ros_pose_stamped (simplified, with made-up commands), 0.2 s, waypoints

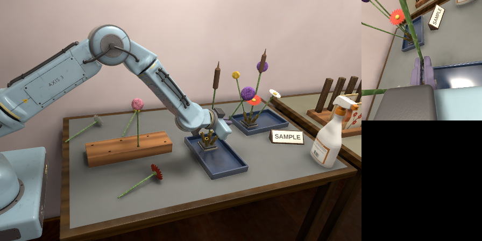R 810 85 140, 90 27 -34, 17 -94 -30, 5. Base. Camera 330 -659 628, 32 80 -50, 94 -33 7
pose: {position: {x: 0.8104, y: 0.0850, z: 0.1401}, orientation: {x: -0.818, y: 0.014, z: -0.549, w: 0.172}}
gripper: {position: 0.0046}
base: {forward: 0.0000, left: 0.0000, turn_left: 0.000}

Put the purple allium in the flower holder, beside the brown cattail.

pose: {position: {x: 0.8083, y: 0.0871, z: 0.1332}, orientation: {x: -0.818, y: 0.014, z: -0.549, w: 0.172}}
gripper: {position: 0.0056}
base: {forward: 0.0000, left: -0.0002, turn_left: 0.000}
